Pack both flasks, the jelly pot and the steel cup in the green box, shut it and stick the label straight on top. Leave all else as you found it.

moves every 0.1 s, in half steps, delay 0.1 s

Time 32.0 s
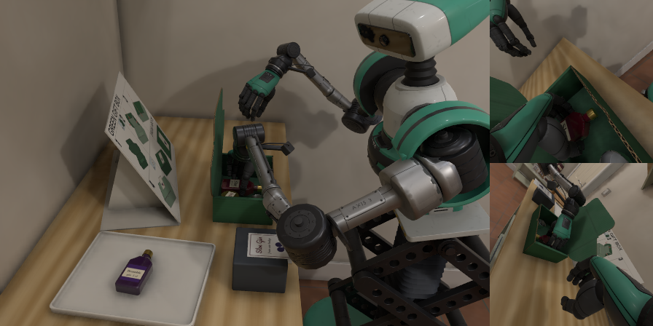C529 R511632566474597501448487416030t515525624i521569625m504570625r488570622l472572609e598639590 L504662512487599496495495400053t515488624i521420626m504420626r487419622l472424610e531626411

Lt500501500r500498500
L500496500l500495500
L500478500l500497500
L500452500
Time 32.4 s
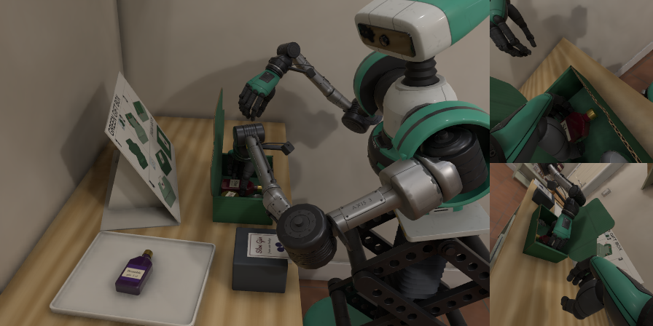C529 R511632566474597501448487416030t515525624i521569625m504570625r488570622l472572609e598639590 L504662512487599496495495400059t515490624i521417626m504416626r487417622l472416610e531626411

L501422498500498500500
L503406491500496500500t500503500i500497500m500497500r500497500l500497500
L505414470500490500500t500506500i500494500m500494500r500493500l500494499
L505436446502484501500
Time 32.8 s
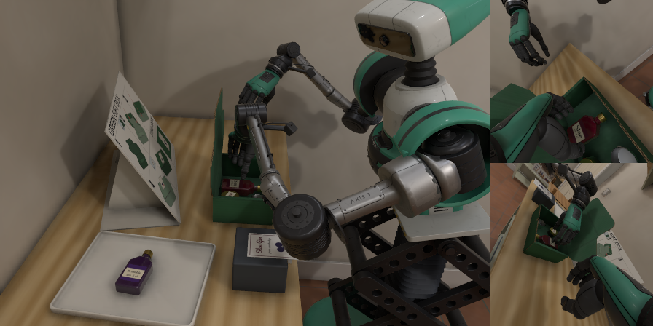C529 R511632566474597501448487416030t515525624i521569625m504570625r488570622l472572609e598639590 L504646511487599496497495400062t514491624i521415626m504415626r487415622l472412610e529621411

L505464417502476501500
L506484396501468503500e534494402
L508498384501464503500e549496390
L510502380502462501500e559494390
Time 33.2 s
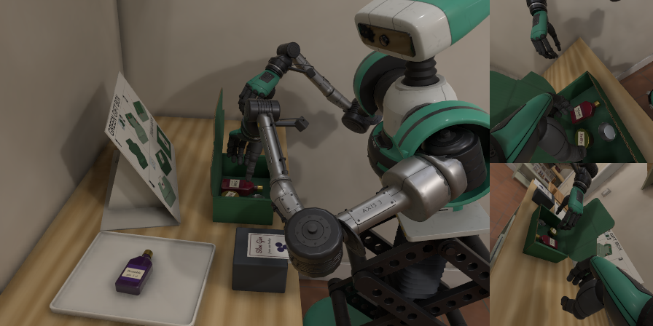C529 R511632566474597501448487416030t515525624i521569625m504570625r488570622l472572609e598639590 L505640493487599495515497401070t514496624i521411626m504411626r487410622l472409609e532618398

L510504380502462501500
L507502381502462501500
L502502384502464501500
L496502388502464501500
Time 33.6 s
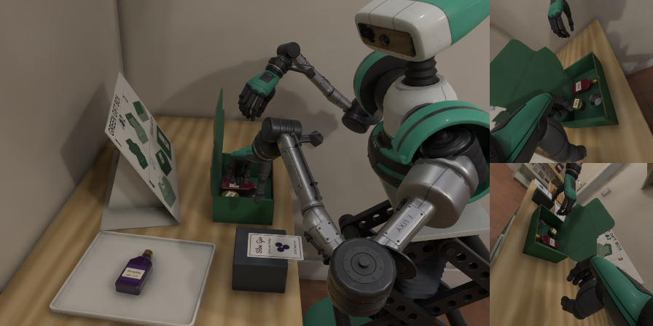C529 R511632566474597501448487416030t515525624i521569625m504570625r488570622l472572609e598639590 L507640469487599494541499409070t514496624i521411626m504411626r487410622l472409609e546616376

L482502398502464501500
L464502410502462501500
L440504425502462501500
L423504438501462503500
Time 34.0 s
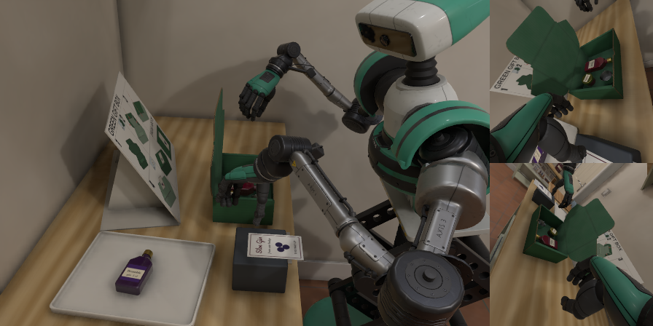C529 R511632566474597501448487416030t515525624i521569625m504570625r488570622l472572609e598639590 L503641449489599492563501422070t514496624i521411626m504411626r487410622l472409609e562610362

L406504449501464503500
L395502455501464503500
L388502462502462501500e457514529
L386504463501462503500
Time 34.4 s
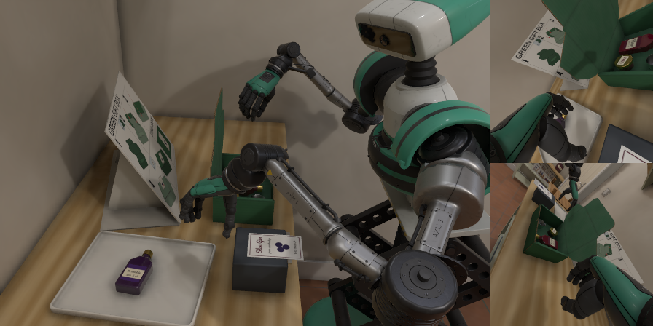C529 R511632566474597501448487416030t515525624i521569625m504570625r488570622l472572609e598639590 L483641439490599491581503441070t514496624i521411626m504411626r487410622l472409609e560611363

L386504463503462503500
L388504463503464503500
L399504467501466503500
L414504473501472503500
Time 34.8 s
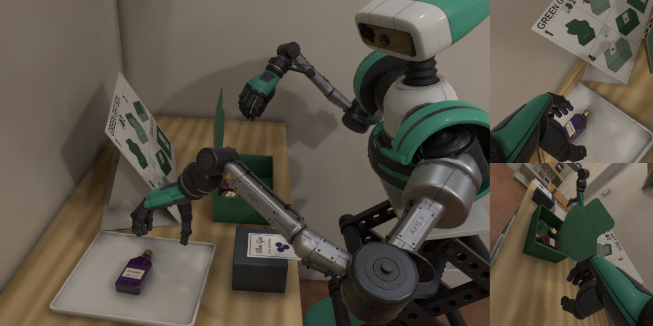C529 R511632566474597501448487416030t515525624i521569625m504570625r488570622l472572609e598639590 L461642431492599490593504464070t514496624i521411626m504411626r487410622l472409609e551613370

L438502482501480504500
L460500488501488504500
L482500496499494502500
hold
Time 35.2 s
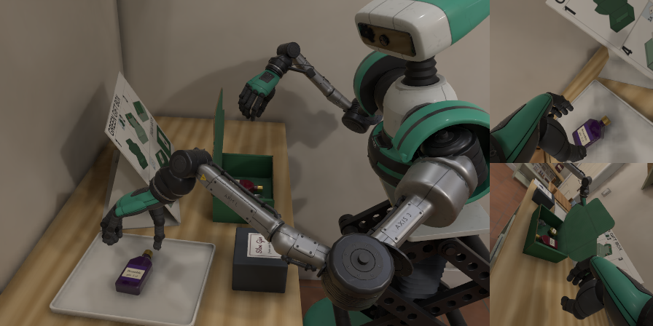C529 R511632566474597501448487416030t515525624i521569625m504570625r488570622l472572609e598639590 L449643427492599490597506476070t514496624i521411626m504411626r487410622l472409609e544615377

hold
hold
hold
L500514500
L500532500500498500500
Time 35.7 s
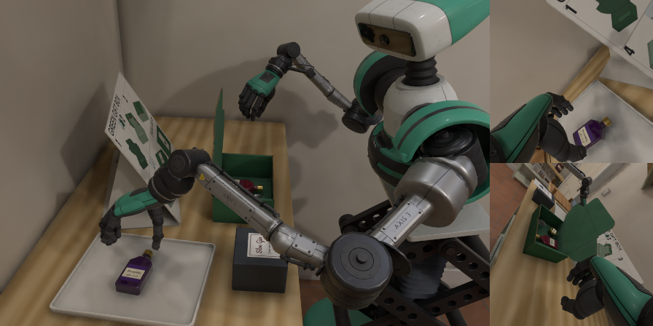C529 R511632566474597501448487416030t515525624i521569625m504570625r488570622l472572609e598639590 L449643427492599490597506477070t514496624i521411626m504411626r487410622l472409609e544615377

L502554501
L502566501500498500500e510516497
L502566501
L501556498t501497500i500502500m500503500r500503500l500503501
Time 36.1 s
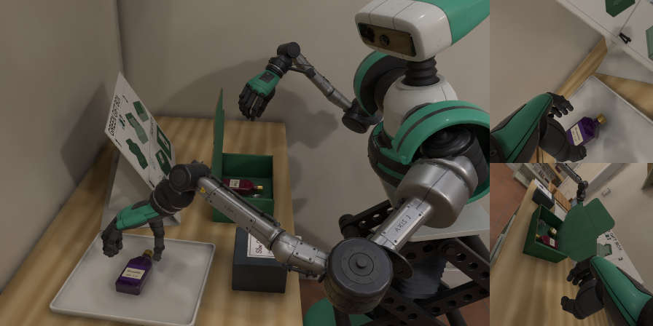C529 R511632566474597501448487416030t515525624i521569625m504570625r488570622l472572609e598639590 L449653427492599490597505478070t514496624i521411626m504411626r487410622l472409609e545617377

L502538501t501492500i500508500m500508500r500509500l500508501
L502524501t500488500i500511500m500512500r500512500l500512500
L500510500t500489500i500511500m500512500r500512500l500510499
Lt500490500i500510500m500506500r500505500l500508499
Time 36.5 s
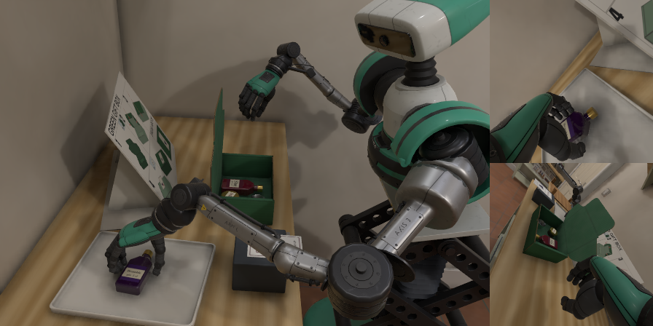C529 R511632566474597501448487416030t515525624i521569625m504570625r488570622l472572609e598639590 L449661427492599490597505478056t515489625i521418626m504418626r487418622l472418610e546620377

Lt500501500i500501500m500501500r501500500l500503500
Lt500493499i500502499m500502499r501501500
Lt501485498i500506499m501504499r500502500
Lt501480496i499510498m501506498
Lr500503499
L502490501t501480496i500512498m500508498l500503500
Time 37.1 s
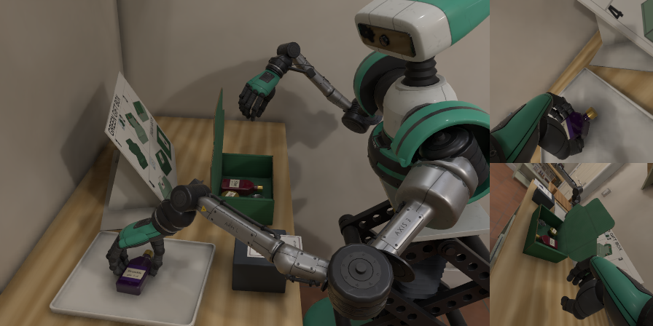C529 R511632566474597501448487416030t515525624i521569625m504570625r488570622l472572609e598639590 L449662427492599490597506478047t515484624i521422625m504422625r487421622l472424609e546620377

L502472501
L511450504499504502500
L529436513500510500500m500508499
L556436522500518500500
